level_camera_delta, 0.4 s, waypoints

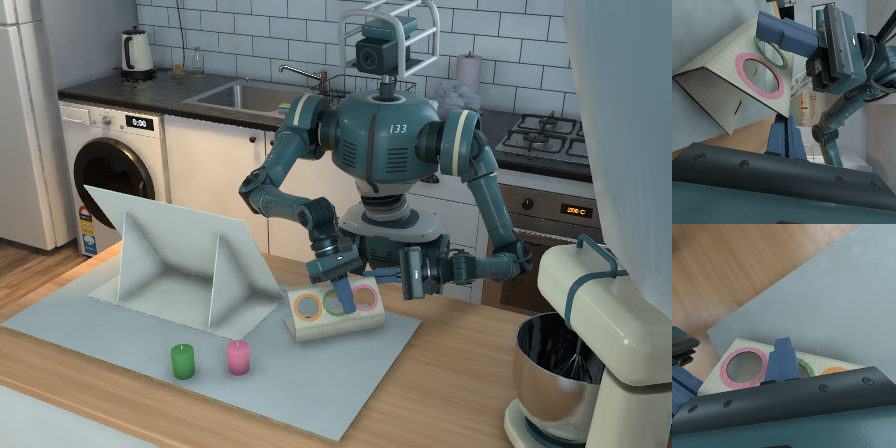R 36 790 1288, 34 87 -36, -73 0 -68, 0. L 80 776 1395, -99 14 7, -11 -94 33, 2. Base. Camera 869, 0 42 91, 100 -1 0

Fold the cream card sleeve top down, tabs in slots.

R495508506 L499507503486500495498 B500500500
